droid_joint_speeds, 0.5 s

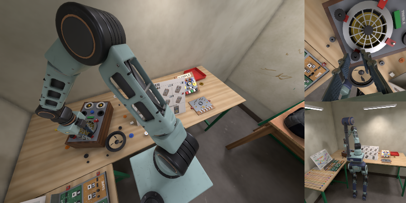R joints -24 36 32 107 -27 44 7, 340 359 955, 0 0 -100, 90 -43 0, 33. Torso joints 419. Base. Head -24 52. Camera -11 105 1548, 56 -25 -79, -41 -91 0

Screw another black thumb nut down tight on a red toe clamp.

[0.33, 0.18, 0.46, 0.00, -0.42, 0.15, -1.72, 0.76, 0.000, 0.000, 0.000, 0.000, 0.00, 0.00]
